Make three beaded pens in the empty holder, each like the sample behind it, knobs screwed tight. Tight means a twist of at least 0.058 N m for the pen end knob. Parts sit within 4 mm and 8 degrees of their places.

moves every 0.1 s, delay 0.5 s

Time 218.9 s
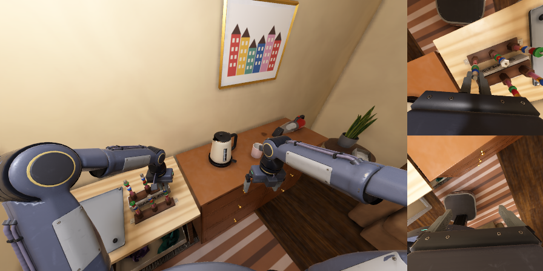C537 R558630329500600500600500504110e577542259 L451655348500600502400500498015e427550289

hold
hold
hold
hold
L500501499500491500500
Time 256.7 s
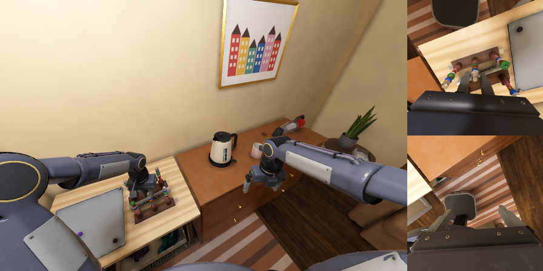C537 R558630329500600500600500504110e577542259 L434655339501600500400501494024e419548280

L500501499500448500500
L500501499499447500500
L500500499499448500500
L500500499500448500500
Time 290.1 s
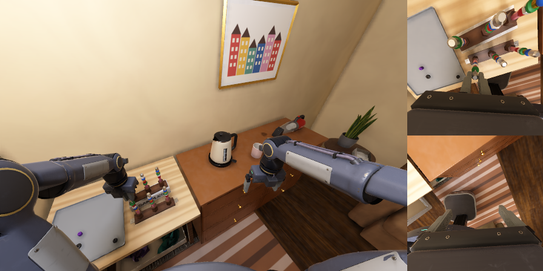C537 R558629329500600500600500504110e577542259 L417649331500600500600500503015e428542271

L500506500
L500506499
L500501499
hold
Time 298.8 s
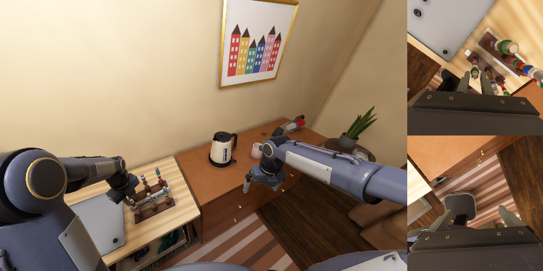C537 R558630329500600500600500504110e577542259 L418653331500600499527501596025e435543277

L500501499500448501500
L500501499500448501500e529505509
L500501499500448501500
L500501500500448501500
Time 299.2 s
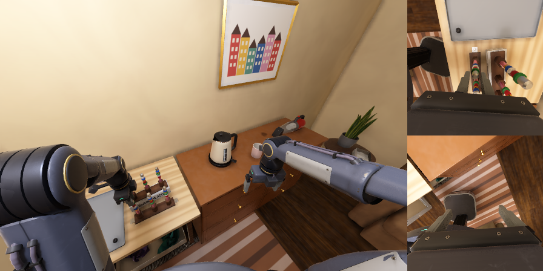C537 R558630329500600500600500504110e577542259 L418653331500600499449501586025e443543280

L500501499500460500500
L499501499501481500500
L498501498500495500500
L499501499
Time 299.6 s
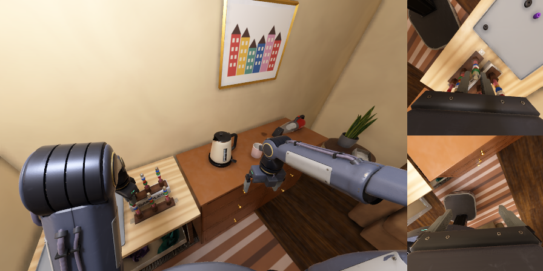C537 R558629329500600500600500504110e577542259 L418653331500600499403500523025e455545285

hold
hold
hold
L500501499501501500475
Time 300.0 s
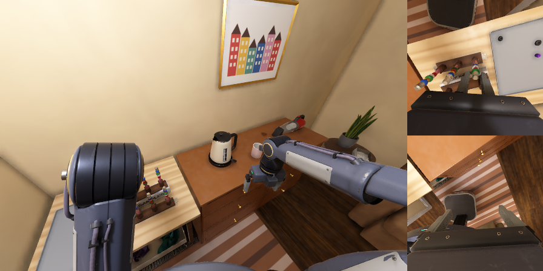C537 R558629329500600501600500504110e577542259 L418653331500600499401500486025e460547287

hold
L500501499500500500500
hold
hold
hold
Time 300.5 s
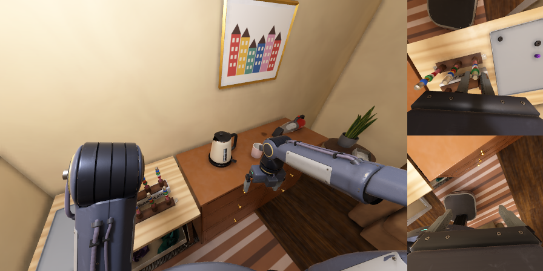C537 R558629329500600500600500504110e577542259 L418653331500600499401500486025e460547287

hold
hold
L500501499500512500500
L500501499500533499500
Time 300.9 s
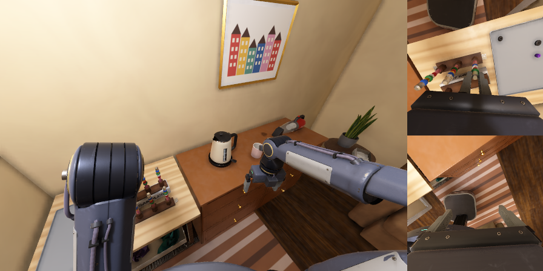C537 R558629329500600500600500504110e577542259 L418653331500600499401500486015e460547287

L499501499500548499500
L499501499500553499500
L500501499500553499500
L500501499500553499500
L500501499500553499500
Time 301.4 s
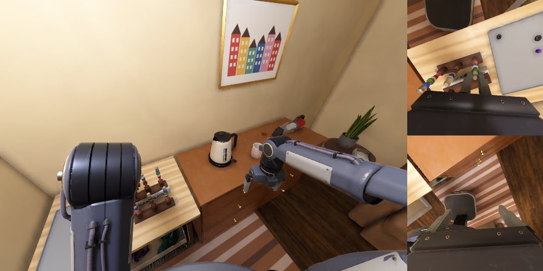C537 R558629329500600500600500504110e577542259 L418653331500600499400500509015e457546286

L500501499500553499500
L500501499500553499500
L500501499500552499500
L500501499500552499500
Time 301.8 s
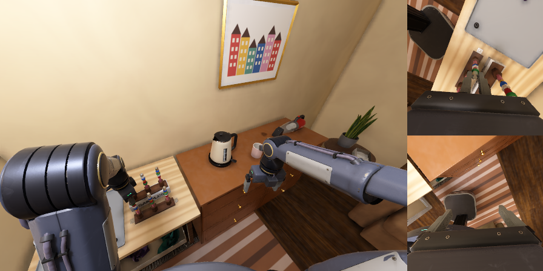C537 R558629329500600500600500504110e577542259 L418653331500600499438501578015e446543281

L500501498500552499500
L500501498500554499500
L500501499500554499500
L500501499500553499500
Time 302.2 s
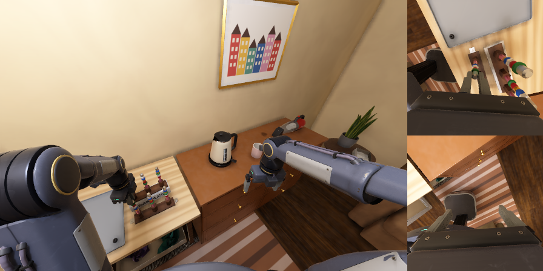C537 R558629329500600500600500504110e577542259 L418653331500600498514501599015e437543278

L500501499500553499500
L500501499500552499500
L500501499500552499500
L500501499500554499500
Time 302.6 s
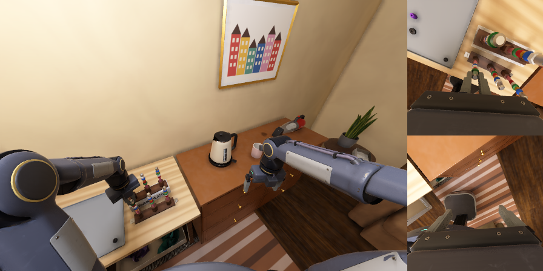C537 R558629329500600500600500504110e577542259 L418653331500600499580501559015e430543275

L500501499500553500500
L500500499500553500500
L500500499500553499500
L500501499500553499500
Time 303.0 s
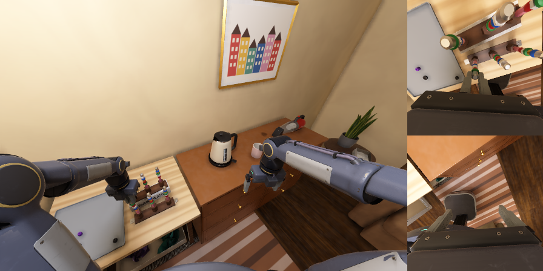C537 R558629329500600500600500504110e577542259 L418653331500600499599500483015e425544274

L500501499500553499500
L500501499500553500500
L500501499500552500500
L500501499500553499500
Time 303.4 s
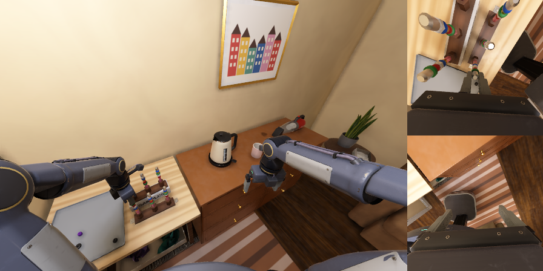C537 R558629329500600500600500504110e577542259 L418653331500600499556499417015e422545273

L500501499500552499500
L500500498500552500500e498499497
L500500498500552500500
L500501499500541499500
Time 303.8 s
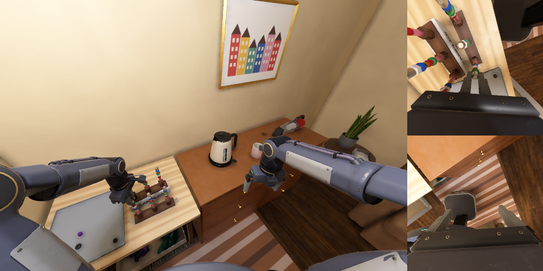C537 R558629329500600500600500504110e577542259 L418653331499600499478499402015e419545272

L500501499500520500500
hold
hold
hold
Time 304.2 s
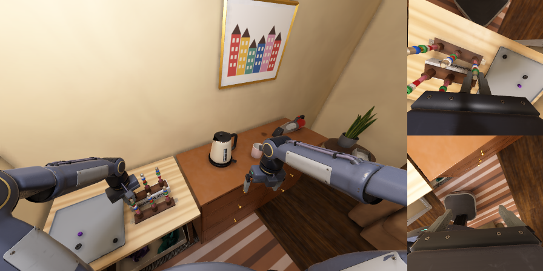C537 R558630329500600500600500504110e577542259 L418654331500600500415499447015e417546271

L500501499499500500510
hold
L500501499500500500500
hold
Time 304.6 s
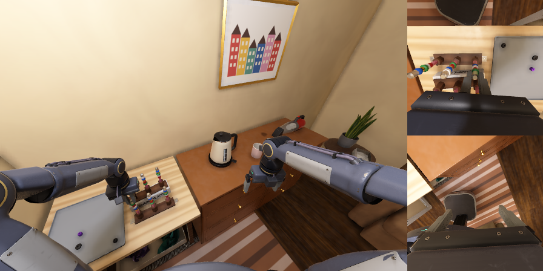C537 R558630329500600500600500504110e577542260 L418654331500600500407500463015e416546271

hold
hold
L500500499500488500500
L500500499500466500500
L500501499500452500500
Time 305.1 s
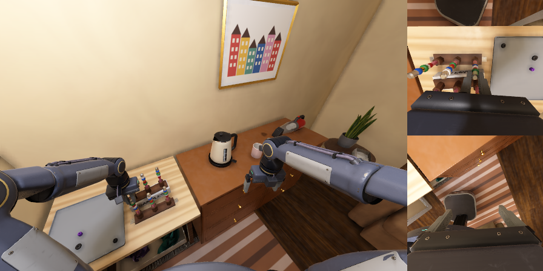C537 R558630329500600500600500504110e578542259 L418654331500600499407500463022e416546271

L500501499500447500500
L500501499500446501500
L501501499500447501500
L501501499500447500500
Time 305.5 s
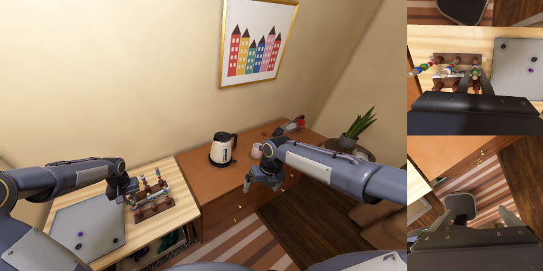C537 R558630329500600500600500504110e578542260 L418654331500600499413499451025e417546271

L500501499500448500500
L500501500500447500500
L500500500500447501500
L500500499500446501500e510497499
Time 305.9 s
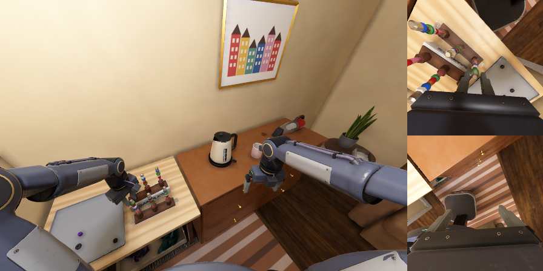C537 R558630329500600500600500504110e578542260 L418654331500600499475499403025e419545272

L500501499500447500500
L500501499500448500500
L500501499500447500500
L500501499500448500500
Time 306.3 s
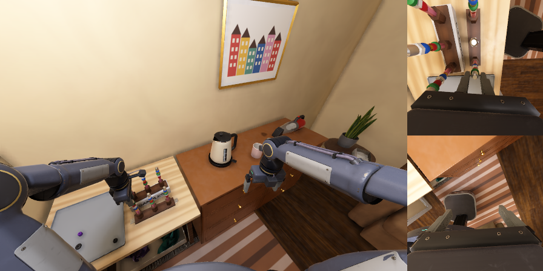C537 R558630329500600500600500504110e578542260 L418654331500600500552499415025e422545273

L500501499500448501500
L500501499500447501500
L500501499500447500500
L500501499500448500500e514498501
